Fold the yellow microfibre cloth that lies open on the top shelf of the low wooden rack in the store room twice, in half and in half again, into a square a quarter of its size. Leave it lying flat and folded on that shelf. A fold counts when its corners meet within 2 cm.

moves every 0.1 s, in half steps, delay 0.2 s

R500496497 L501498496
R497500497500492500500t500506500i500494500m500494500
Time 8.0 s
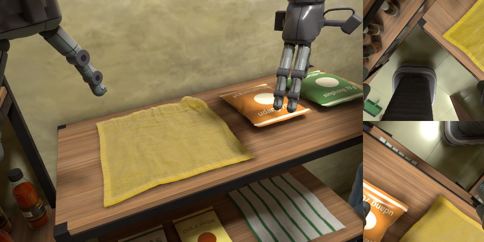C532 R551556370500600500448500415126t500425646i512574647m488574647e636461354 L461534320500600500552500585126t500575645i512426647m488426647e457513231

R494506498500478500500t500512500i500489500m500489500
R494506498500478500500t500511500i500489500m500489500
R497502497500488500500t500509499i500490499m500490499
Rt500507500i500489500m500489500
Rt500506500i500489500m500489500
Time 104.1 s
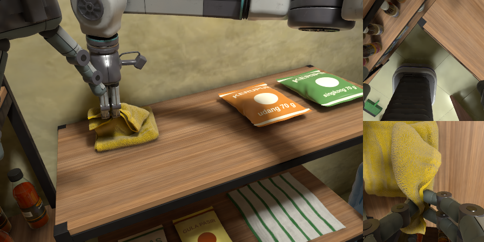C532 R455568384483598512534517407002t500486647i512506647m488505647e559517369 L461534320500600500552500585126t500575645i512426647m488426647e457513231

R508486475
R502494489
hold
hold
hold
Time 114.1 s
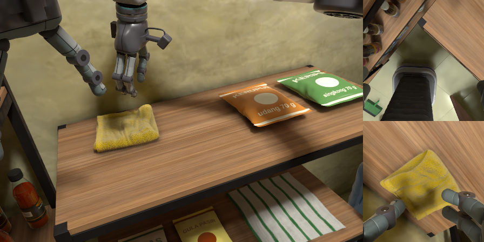C532 R470560398484598514461507408044t500469646i512530646m488530646e572515374 L461534320500600500552500585126t500575645i512426647m488426647e457513231

R499516526492534503500
R499518526492534503500
R500518524492534506500
R501518527492536506500
R499520528493536505500
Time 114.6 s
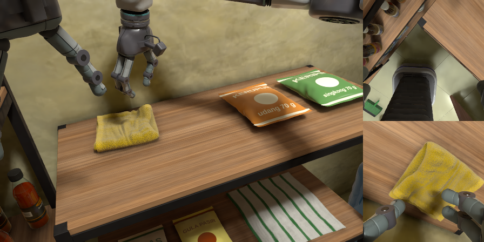C532 R469566406484598511434498425044t500469646i512530646m488530646e569517373 L461534320500600500552500585126t500575645i512426647m488426647e457513231

R498524530492536503500
R497534534490536505500
R496542536492534506500
R497552531493532505500
R497552521495528503500
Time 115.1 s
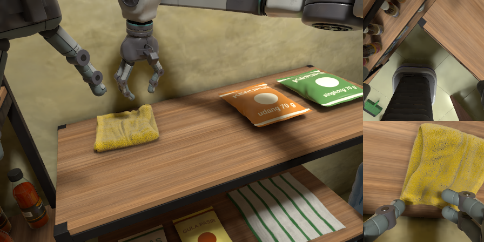C532 R469574415483598508414489450044t500469646i512530646m488530646e565519371 L461534320500600500552500585126t500575645i512426647m488426647e457513231

R499550510496520502500
R502546501499510502500
R501534496
R503518497
R503506497
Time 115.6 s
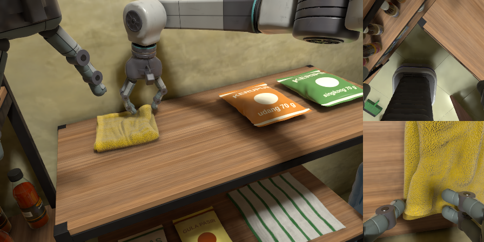C532 R468587418483598507408486464044t500469646i512530646m488530646e561524369 L461534320500600500552500585126t500575645i512426647m488426647e457513231

hold
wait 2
R503492497t500505500i500496500m500496500
R503488497
Rt500505500i500496500m500496500
Rt500505500i500496500m500496500
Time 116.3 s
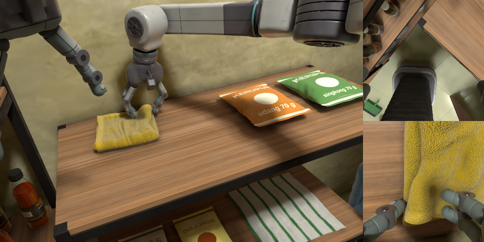C532 R468588419483598507408486464040t500471646i512528646m488528646e562524369 L461534320500600500552500585126t500575645i512426647m488426647e457513231

Rt500505500i500496500m500496500
Rt500505500i500496500m500496500
Rt500505500i500496500m500496500
Rt500505500i500496500m500496500
Rt500505500i500496500m500496500
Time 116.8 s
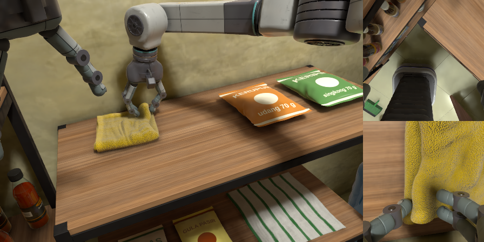C532 R468588419483598507408486464027t500479646i512522646m488523646e562524369 L461534320500600500552500585126t500575645i512426647m488426647e457513231

Rt500505500i500496500m500496500
Rt500505500i500496500m500496500
Rt500505500i500496500m500496500
Rt500505500i500496500m500496500
Rt500505500i500496500m500496500
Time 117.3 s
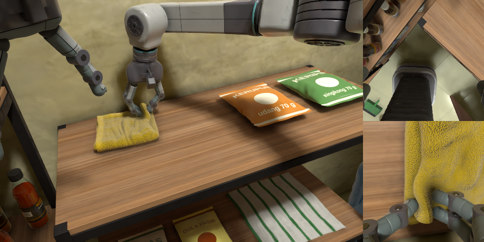C532 R468588419483598507408486464013t500486646i512517646m488517646e562524369 L461534320500600500552500585126t500575645i512426647m488426647e457513231

Rt500505500i500496500m500496500
Rt500505500i500496500m500496500
Rt500506500i500496500m500495500
Rt500506499i500495500m500495500
Rt500504499i500494500m500494500
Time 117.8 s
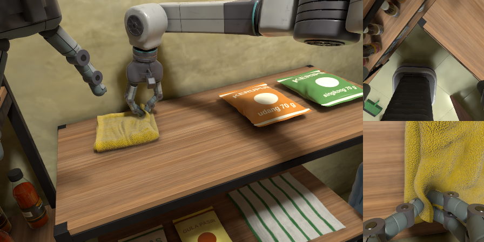C532 R468588419483598507408486464003t500493646i512512647m488513647e562524369 L461534320500600500552500585126t500575645i512426647m488426647e457513231

R501494498499500502500t500502498i500493499m500493499
R502492501i500492499m500492499
R500492506500498500500i500492498m500491498
R501492508i500492499m500492499
R501494508500496500500i500496498m500496498
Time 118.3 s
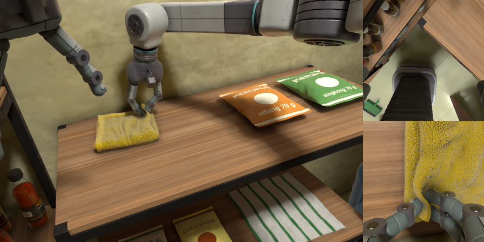C532 R468587419482598507408486464001t500490647i512509648m488509648e561523369 L461534320500600500552500585126t500575645i512426647m488426647e457513231

R501496508502494501500t500514494i500490495m500490495
R499498507503494500500t500523489i500484492m500484492
R500500506503496500500t500527485i500480489m500479489
Ri500480490
R503496497500498500500
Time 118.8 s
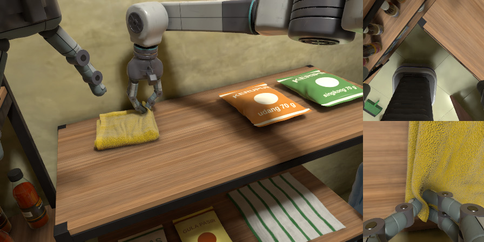C532 R468588422482598507409486460000t500491647i512507648m488507648e558522368 L461534320500600500552500585126t500575645i512426647m488426647e457513231

Rm500480490
hold
Rt500525486
R503496497501502498500t500515491i500490494m500490494
Rt500495497i500507498m500507498
R505496497t500482499i500520499m500517499
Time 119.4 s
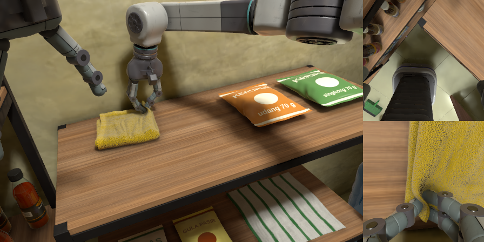C532 R468588423482598506410486459000t500491647i512507647m488507648e558522368 L461534320500600500552500585126t500575645i512426647m488426647e457513231

R505496497t500479500i500521500m500521500
R505494497t500483501i500517501
R504490498t500493500i500507500m500508500
R503482497i500502500
R504472495
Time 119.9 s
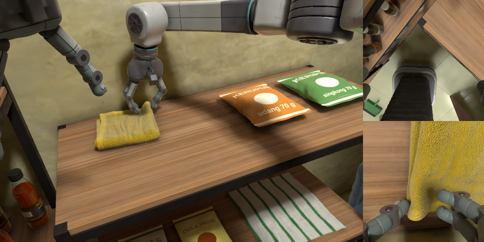C532 R468588423483598507410487459039t500471646i512528646m488527646e558522368 L461534320500600500552500585126t500575645i512426647m488426647e457513231

R504450493
R508430491502500501500
R521420473504496501500
R539422455508490499500
R553438438507488498500
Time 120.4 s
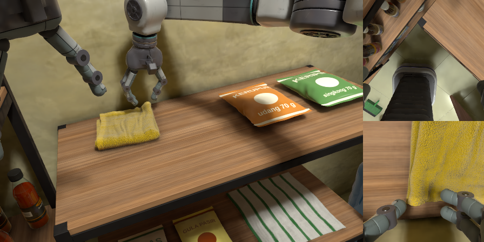C532 R469576422482598508410487459041t500470645i512528646m488528646e565519371 L461534320500600500552500585126t500575645i512426647m488426647e457513231

R561446429507490498500
R562456424505490497500
R562460424505490497500
R564464426504490498500
R565466427503490497500
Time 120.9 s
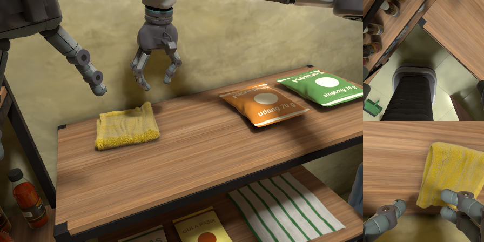C532 R484563406483598513414492450041t500470645i512528646m488528646e587516377 L461534320500600500552500585126t500575645i512426647m488426647e457513231

R563472430503490497500
R555478439503492497500
R538486456500494497500
R523492470
R510496485
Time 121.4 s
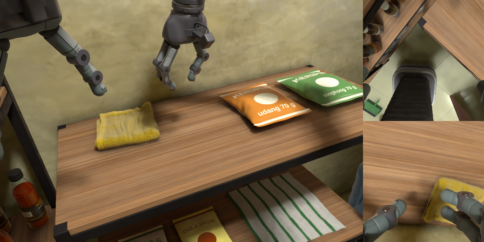C532 R499556389483597516418495443041t500470645i512528646m488528646e602513377 L461534320500600500552500585126t500575645i512426647m488426647e457513231

hold
R501496498
hold
hold
hold
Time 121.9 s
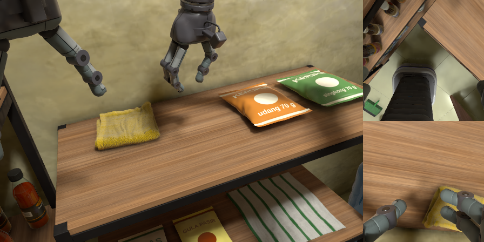C532 R501556387484598515418495442041t500470645i512528646m488528646e603513377 L461534320500600500552500585126t500575645i512426647m488426647e457513231

hold
hold
hold
hold
hold
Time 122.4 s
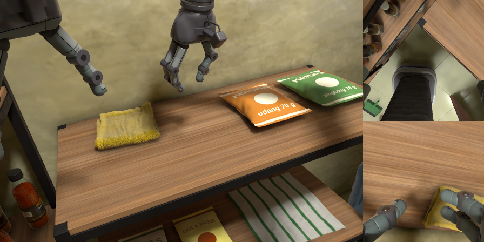C532 R501556387484598515418495443041t500470645i512528646m488528646e603513377 L461534320500600500552500585126t500575645i512426647m488426647e457513231

hold
hold
hold
hold
hold
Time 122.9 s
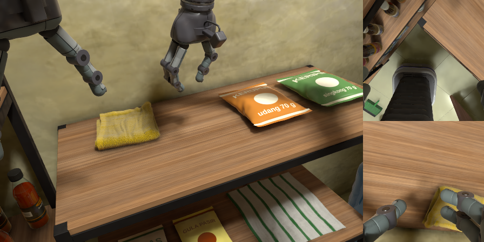C532 R501556387484598515418495443041t500470645i512528646m488528646e603513377 L461534320500600500552500585126t500575645i512426647m488426647e457513231

done
